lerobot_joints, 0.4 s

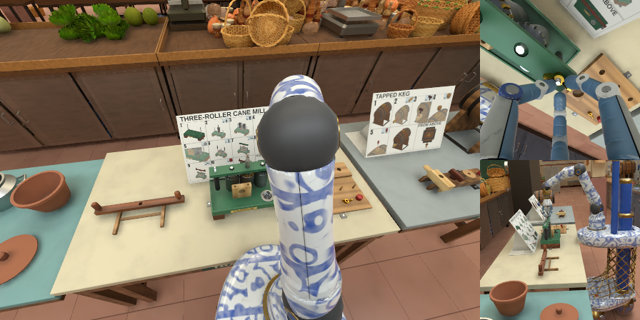R joints -36 21 -53 105 19 63 52, 476 -51 199, 0 0 -100, 26 -97 0, 14, tips 0 -15 144, 17 6 146, -11 6 144. Torso joints 459. Base. Head -5 48. Camera 19 144 722, 67 -6 -74, -9 -100 0
{"j1.pos": -35.8, "j2.pos": 21.0, "j3.pos": -52.5, "j4.pos": 105.0, "j5.pos": 18.6, "j6.pos": 62.9, "j7.pos": 51.5, "grip.pos": 10, "thumb_x.pos": 0.0, "thumb_y.pos": -14.6, "thumb_z.pos": 144.2, "index_x.pos": 16.8, "index_y.pos": 6.5, "index_z.pos": 145.6, "middle_x.pos": -11.0, "middle_y.pos": 6.3, "middle_z.pos": 143.9, "t1.pos": 459.3, "forward.pos": 0.0, "left.pos": 0.0, "turn_left.pos": 0.0, "pan.pos": -5.1, "tilt.pos": 48.0}

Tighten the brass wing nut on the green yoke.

{"j1.pos": -42.3, "j2.pos": 23.4, "j3.pos": -60.3, "j4.pos": 105.7, "j5.pos": 22.2, "j6.pos": 63.9, "j7.pos": 85.6, "grip.pos": 14, "thumb_x.pos": 0.0, "thumb_y.pos": -18.6, "thumb_z.pos": 146.2, "index_x.pos": 15.9, "index_y.pos": 9.7, "index_z.pos": 146.0, "middle_x.pos": -15.0, "middle_y.pos": 8.4, "middle_z.pos": 146.2, "t1.pos": 459.2, "forward.pos": -0.1, "left.pos": 0.1, "turn_left.pos": 0.0, "pan.pos": -5.1, "tilt.pos": 48.0}
